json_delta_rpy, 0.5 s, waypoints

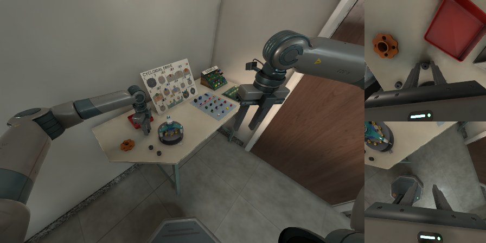R 438 -263 1008, 0 0 -100, 0 -100 0, 50. L 648 175 778, 0 0 -100, 97 -25 0, 36. Base. Camera 137 -6 1348, 71 -5 -70, -7 -100 0

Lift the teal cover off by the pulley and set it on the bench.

{"right": {"position": {"x": 0.4, "y": -0.2, "z": -0.4}, "rotation": {"roll": -0.1, "pitch": 0.0, "yaw": 0.0}}, "left": {"position": {"x": 0.0, "y": 0.0, "z": 40.0}, "rotation": {"roll": -0.1, "pitch": 0.1, "yaw": 0.0}, "grip": 0.37}, "base": {"forward": -0.6, "left": 0.2, "turn_left": 0.0}}
